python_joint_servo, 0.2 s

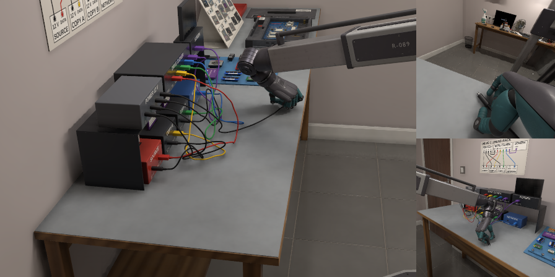R joints 15 73 232 -32 -98 167, 621 -285 6, 11 -39 -92, -99 -16 -5, 13, tips 17 25 104, 17 70 105, 6 36 87, -8 32 78, -18 32 70. Torso joints 697. Base. Camera 124 1388 777, 38 -80 -46, -91 -41 -4
arm.servo_j([0.261, 1.273, 0.232, -0.559, -1.718, 2.911])
arm.gripper.move(0.013)
arm.move_thumb(0.017, 0.025, 0.104)
arm.move_index(0.017, 0.070, 0.105)
arm.move_middle(0.006, 0.036, 0.087)
arm.move_ring(-0.008, 0.032, 0.078)
arm.move_little(-0.018, 0.032, 0.070)
torso.move(0.697)
base.move(0.000, 0.000, 0.000)

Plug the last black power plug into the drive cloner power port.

arm.servo_j([0.261, 1.262, 0.234, -0.558, -1.708, 2.917])
arm.move_little(-0.018, 0.033, 0.070)
